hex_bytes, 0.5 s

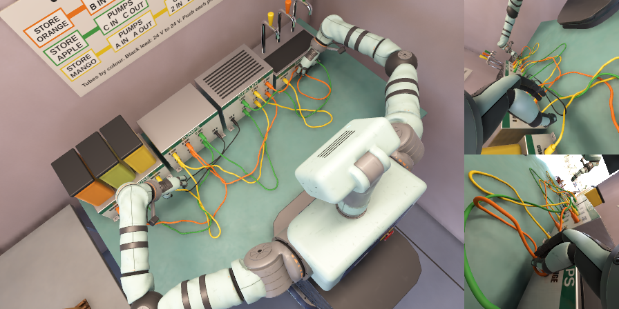R 187 1053 796, -9 99 8, -77 -1 -64, 3, tips 14 32 104, 18 46 106, 4 50 106. L -284 956 284, -7 99 10, -77 1 -63, 39, tips 12 -13 104, 18 -65 105, 4 -65 105. Base. Camera 1104, -10 92 39, 99 10 0

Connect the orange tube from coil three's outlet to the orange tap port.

7D08018068087F880BFFF8008008008008008008008008008058017FD800800800837800800800800800800800800800800800800
